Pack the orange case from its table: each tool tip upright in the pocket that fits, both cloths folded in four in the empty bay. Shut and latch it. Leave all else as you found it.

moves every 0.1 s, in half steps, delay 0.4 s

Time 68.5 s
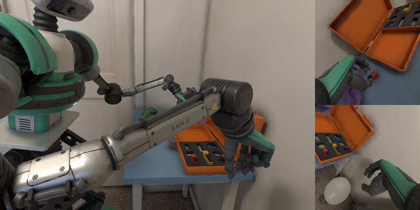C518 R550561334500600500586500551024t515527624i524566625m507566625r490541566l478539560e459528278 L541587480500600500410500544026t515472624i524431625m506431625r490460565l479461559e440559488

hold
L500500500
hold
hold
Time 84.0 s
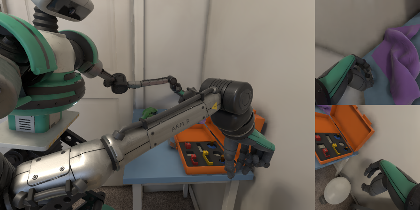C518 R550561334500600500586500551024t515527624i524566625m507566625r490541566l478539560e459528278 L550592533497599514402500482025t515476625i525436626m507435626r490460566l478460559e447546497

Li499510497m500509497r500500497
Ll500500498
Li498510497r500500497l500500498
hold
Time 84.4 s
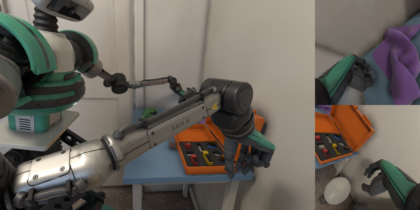C518 R550561334500600500586500551024t515527624i524566625m507566625r490541566l478539560e459528278 L550592533497599514402500482023t515474624i524437626m506436625r490460563l479460557e447546497

Lr500499497l500499498
L500492500
L500482500
L500468500r500499498l500499498
L498452500
L497442494
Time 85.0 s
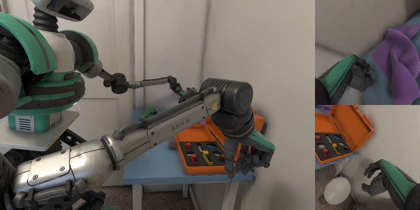C518 R550561334500600500586500551024t515527624i524566625m507566625r490541566l478539560e459528278 L550592533497599514402500482023t515475625i524437626m506436626r490459559l478459553e447546497

L498444482r500499499
L496458462
L494474440
L490488425500502500500
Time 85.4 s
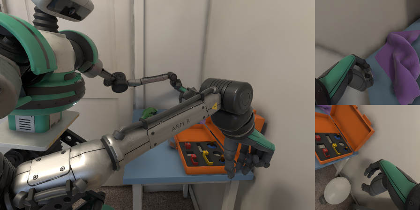C518 R550561334500600500586500551024t515527624i524566625m507566625r490541566l478539560e459528278 L550584532498599514402500482023t515475625i524437626m506436626r490458557l478458551e447544498

L491494414
L490496411
L490498409498502500500
L490498409
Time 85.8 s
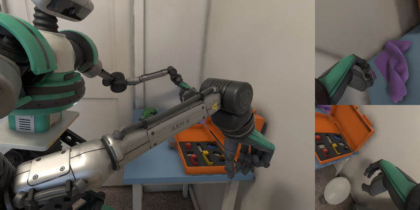C518 R550561334500600500586500551024t515527624i524566625m507566625r490541566l478539560e459528278 L549576523498599514402500482023t515475625i524437626m506436626r490457556l478458551e445545499

L490498409500502502500e501512488
L490496409500504502500
L491496411
L491498411
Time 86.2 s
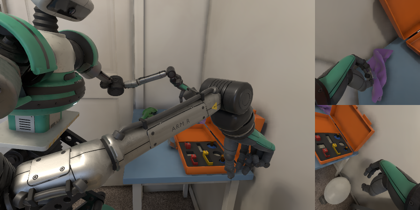C518 R550561334500600500586500551024t515527624i524566625m507566625r490541566l478539560e459528278 L547576503498599514401501483023t515475625i524437626m506436626r490457556l478458551e442549497

L490496409498502500500
L490496409
L490496409500502500500
L490496409
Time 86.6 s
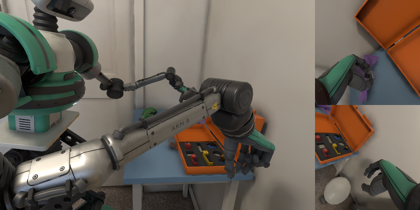C518 R550561334500600500586500551024t515527624i524566625m507566625r490541566l478539560e459528278 L545576484498599514401500485023t515475625i524437626m506436626r490457556l478458551e443552493

L492496408500504502500
L492498410
L490496409
L490496409500502500500
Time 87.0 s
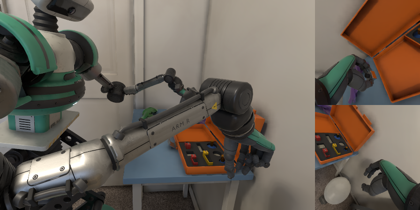C518 R550561334500600500586500551024t515527624i524566625m507566625r490541566l478539560e459528278 L543575464499599514401501486023t515475625i524437626m506436626r490457556l478458551e446556487

L490498409
L491498411500502500500
L491496411
L490496409500504500500
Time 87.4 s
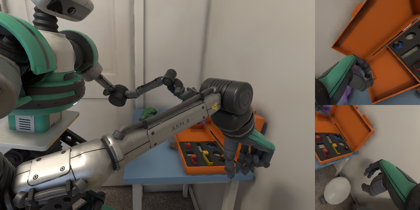C518 R550561334500600500586500551024t515527624i524566625m507566625r490541566l478539560e459528278 L541575444498599514401500488023t515475625i524437626m506436626r490457556l478458551e451559478

L490496409e525496453
L490496409498502500500e533480468
L488496409498502500500e540468478
L489500419500502500500e533476472
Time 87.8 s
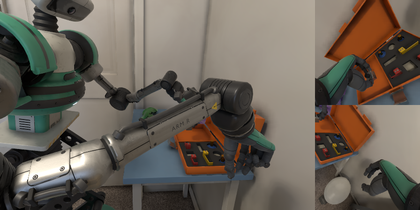C518 R550561334500600500586500551024t515527624i524566625m507566625r490541566l478539560e459528278 L539575425498599514401500489023t515475625i524437626m506436626r490457556l478458551e456560468

L493508434500502500500
L495516456
L498524478
L497530492
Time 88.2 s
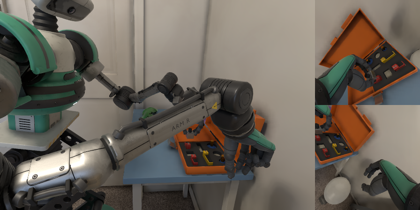C518 R550561334500600500586500551024t515527624i524566625m507566625r490541566l478539560e459527278 L537574405499599514400500491023t515475625i524437626m506436626r490457556l478458551e463556460

L498530498
L500524500
L500518500
L500510500
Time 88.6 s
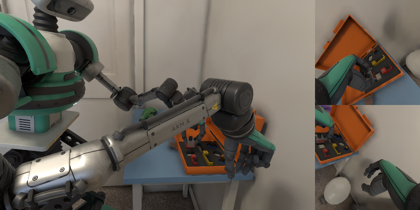C518 R550561334500600500586500551024t515527624i524566625m507566625r490541566l478539560e459528278 L536579397499599514400500492023t515475625i524437626m506436626r490457556l478458551e464556454

hold
hold
L500502502
L502504502498500500500
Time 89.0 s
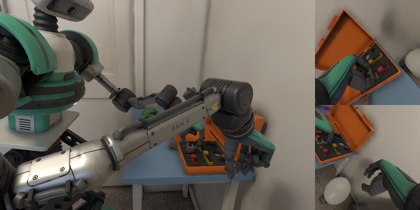C518 R550561334500600500586500551024t515527624i524566625m507566625r490541566l478539560e459528278 L536584397499599514400500492023t515475625i524437626m506436626r490457556l478458551e463558454

L504504502t501481495
L504504502496500502500
L502504500
L502504500
hold
